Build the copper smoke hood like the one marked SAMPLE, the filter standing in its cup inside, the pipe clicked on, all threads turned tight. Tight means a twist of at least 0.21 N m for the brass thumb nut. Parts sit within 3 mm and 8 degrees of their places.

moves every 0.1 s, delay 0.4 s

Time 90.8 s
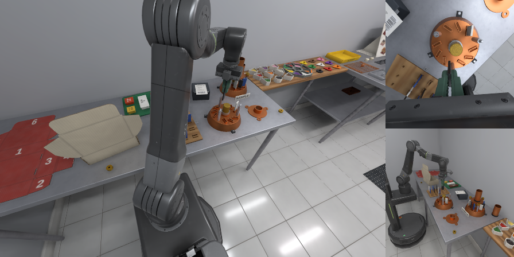C549 R544605407500600499592500461005e494520333 E474549

R509539508501494499500
R502530502
R500519499
R499508498500500500500
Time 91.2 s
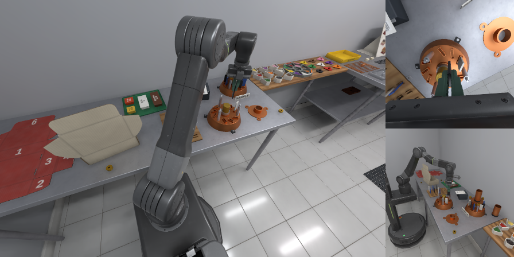C549 R557615418499600500599500487005e502530345 E474549

R499502498
hold
hold
hold
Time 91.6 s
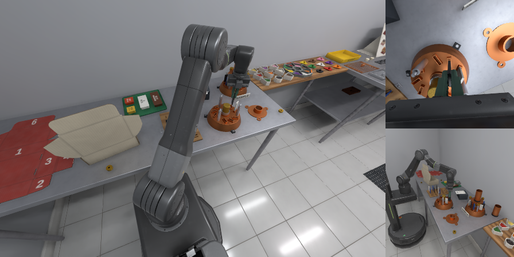C549 R558627419500600500599500490005e505535350 E474549

hold
hold
R499498498
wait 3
R500504499
R500509499
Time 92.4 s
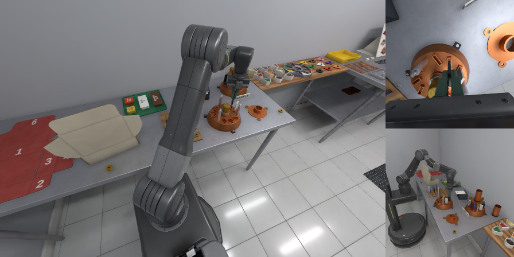C549 R558627419500600500599500490005e505535350 E474549

R499510499
R499507499
R499506499
R500505499
R500506499
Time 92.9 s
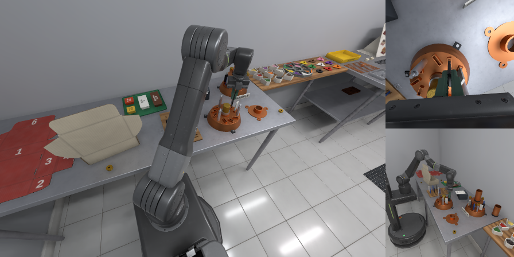C549 R558630419500600500599500490005e505536351 E474549

R500507498
R499505498
hold
hold
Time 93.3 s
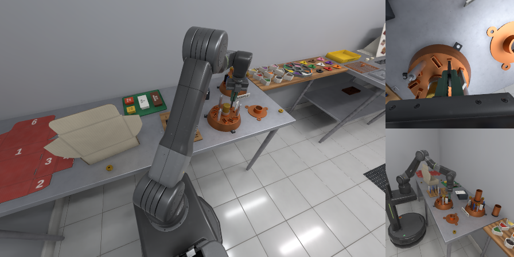C549 R558632419500600500599500490005e506537351 E474549

R500499499500500500510
R500499499500500500509
hold
R499499499
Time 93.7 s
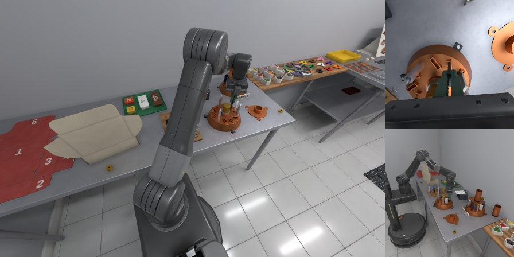C549 R558635419500600500599500490005e506537352 E474549

hold
hold
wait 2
R500490499
R499480499
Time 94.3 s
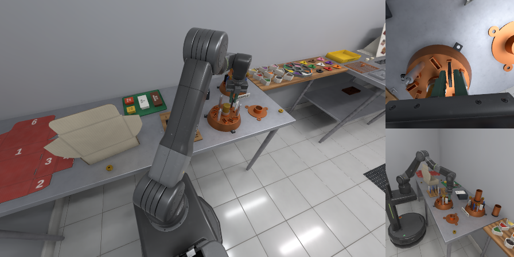C549 R558635419500600500599500490014e506538352 E474549

R497468498500501500500
R494462497500503500508
R484467493500508500500
R472479489500513500500
R459494485500519500500
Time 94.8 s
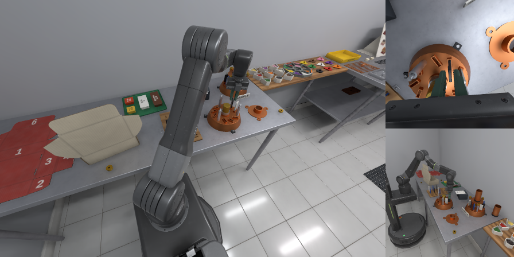C549 R558629419500600500599500490014e505536351 E474549

R451506482500524500500
R447512480500526500500
R446513480500527500500
R446514480500527500500
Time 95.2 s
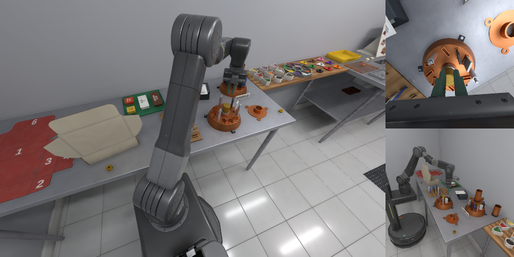C549 R546618415500600500595500470022e497527342 E474549

R446514480500527501500
R446514480500527501500
R448513480500526500500
R454511482500523500500
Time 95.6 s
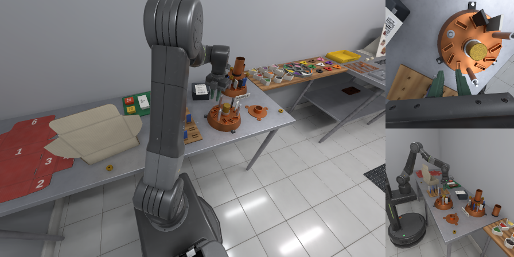C549 R526623408501600500579499439022e488521336 E474549

R462509485500519501500
R473506490500513501500
R483504493500508500500
R492502496500504500500
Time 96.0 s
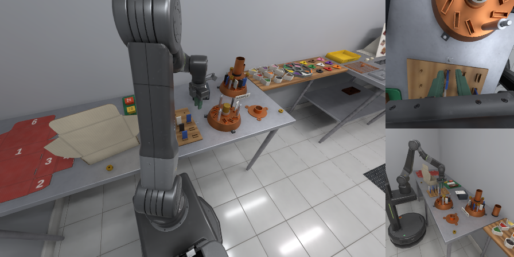C549 R503629400501600500550499413022e479516330 E474549

hold
hold
hold
R499499499
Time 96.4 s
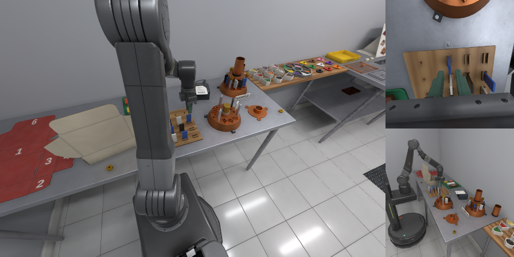C549 R492632396500600500533500406022e474515327 E474549

R499503499
R500509499
R500516499500501500500
R500522499
R499522499
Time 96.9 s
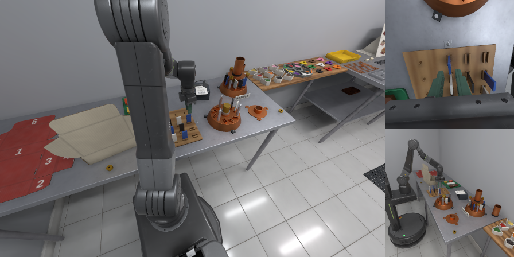C549 R492632396500600500533500406022e473515327 E474549

R499516499
R500509499
R500504499
hold
